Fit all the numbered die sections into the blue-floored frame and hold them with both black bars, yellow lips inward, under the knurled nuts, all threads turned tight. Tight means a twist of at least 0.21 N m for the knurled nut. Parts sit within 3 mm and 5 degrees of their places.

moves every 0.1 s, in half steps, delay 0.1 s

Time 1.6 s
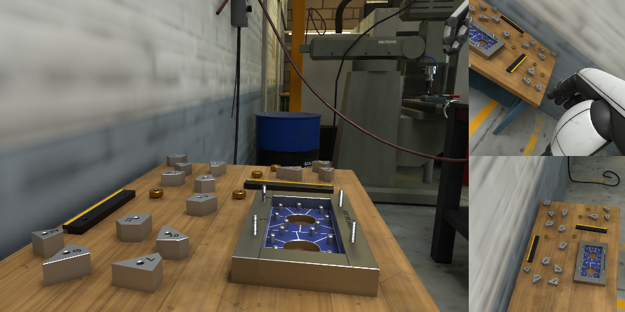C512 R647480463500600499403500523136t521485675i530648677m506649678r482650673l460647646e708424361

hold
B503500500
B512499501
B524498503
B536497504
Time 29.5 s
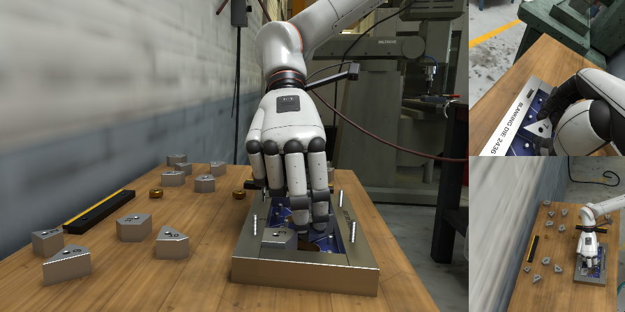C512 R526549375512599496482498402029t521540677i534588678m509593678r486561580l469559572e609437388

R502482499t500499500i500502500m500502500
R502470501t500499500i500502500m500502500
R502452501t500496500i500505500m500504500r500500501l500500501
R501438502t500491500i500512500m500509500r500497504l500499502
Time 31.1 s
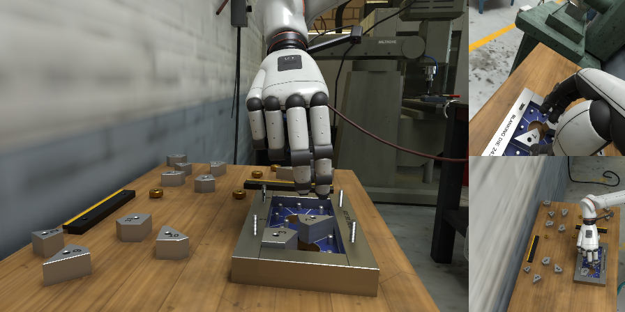C512 R526535375512599496482498402057t521524678i533611680m507593672r486558593l470556584e614436387

Rt501469498i492528497m504479447
Rt500478496i492519496m502494464
Ri495510497m500499484
Rm500499492
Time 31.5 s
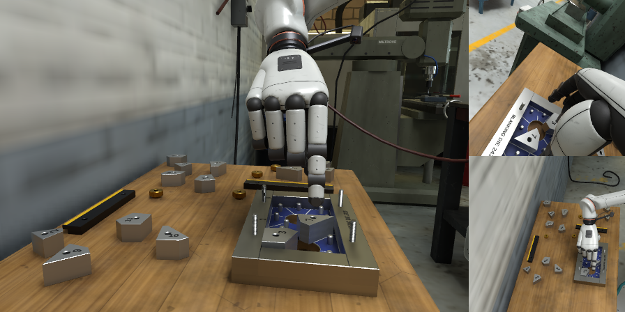C512 R526535375512599496482498402096t522487676i522646677m509563611r486557594l470556584e614436387

hold
R498498507500504500500t500510501i500496501
R489500522500512500500t500516501i500491501
R475500546501524502500t500516501i500488501
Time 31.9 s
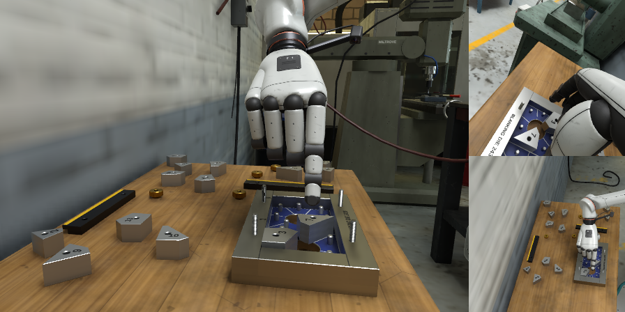C512 R526535376512599496479498402091t522490676i522643678m509562606r486557594l470556584e614436387

R458502574501540504500t500513500i500490499
R445502594502552506500t500513500i500490499
R440502606502558508500t500514500i500489500
R436502613504562507500t500513500i500486500
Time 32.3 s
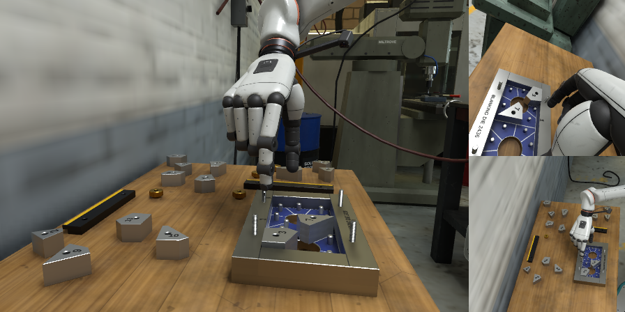C512 R515536393509599493449498414065t522509676i522628678m509562606r486557594l470556584e613436391

R434502614507564509500t500511500i500486500
R434502614508564508500t500510500i500488500
R434500614508564508500t500509500i500488500
R435500611508562508500t500508500i500489500
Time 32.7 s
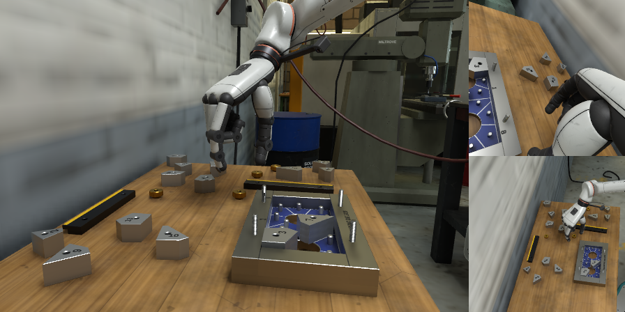C512 R500537418503600493415499447042t522523676i522612678m509562606r486557594l470556584e610438396

R435500609510562508500t500499500i500498500
R438502600510558506500t500507499i500492499m500500497r500500498l501500498
R450504582508548506500t500502500i500497500m499500500r499500500l501500500
R466514557508534506500t500504500m500500501r500500501
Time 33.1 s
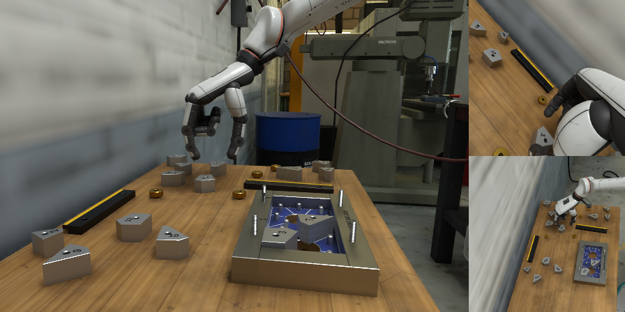C512 R486538441500600496401499488031t522529676i522602677m509562604r486557593l470556584e605441401

R481530530507518504500t500506499i500495499m500500501r500501500l500500499
R492536510507508502500t500501500i499500500m500500501r500500501l500500501
R498528501t500503500i500496500m500500499r500500499l500500499
R501516498t500497501i500503501m500500501r500500501l500500501
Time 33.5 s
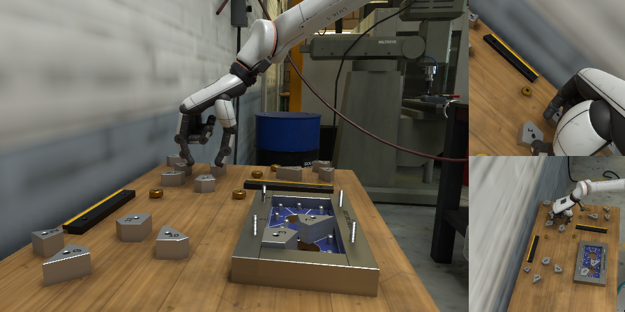C512 R483545447498600499400498501026t522533676i522600677m509562605r486557594l470556584e601443403

hold
hold
hold
R502498499
R502504499t500501500i500499500
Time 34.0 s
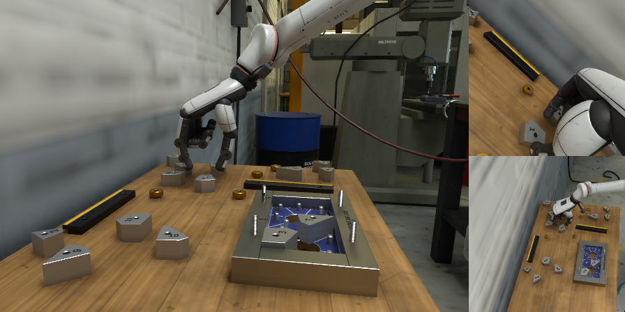C512 R483546447498600500400498501029t521531677i522602678m509562606r486557594l470556585e601443403

R504512499
R504520499
R504524499
R504524499499500502500
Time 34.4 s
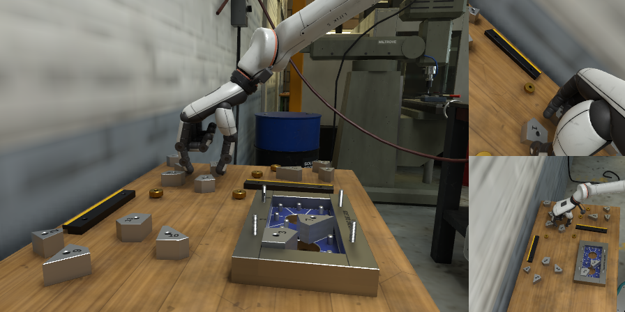C512 R483548447498600500400498501028t522532677i522602678m509562606r486557594l470556585e600444403

R502520499
R502512501
hold
R502500499
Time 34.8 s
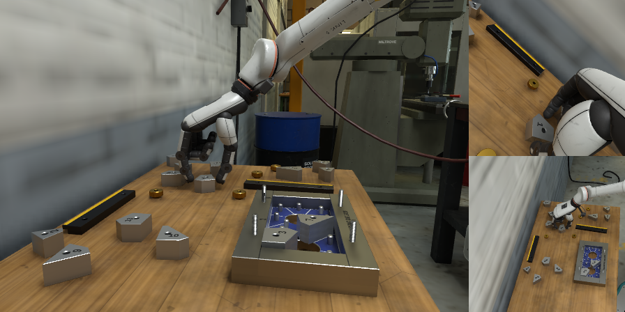C512 R483554447497600500400497501028t522532677i522601678m509562606r486557594l470556585e599445404

hold
hold
Rt500505500i500495500
hold
Ri499495500
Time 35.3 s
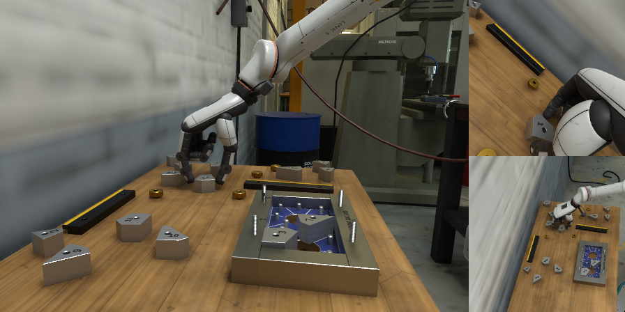C512 R483554447497600500400497501024t522535677i522599678m509562606r486557594l470556585e599445404

Rt499504500i499495500
Rt500504500i500495500
Rt500499500i500494500
Rt500501500i500498500
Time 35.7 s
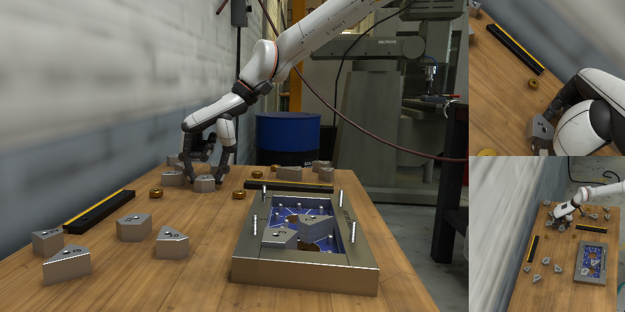C512 R483554447497600500400497501019t521537677i522594679m509562606r486557594l470556585e599445404

Rt501510497i501490497m500500498r500500498l501500499
Rt501521495i502482495m500499495r500500496l501500496
Rt502527492i503476492r500500496
Ri504476492m500500495r500500496l501501496
Ri504476492m500500495r500500496l501501496
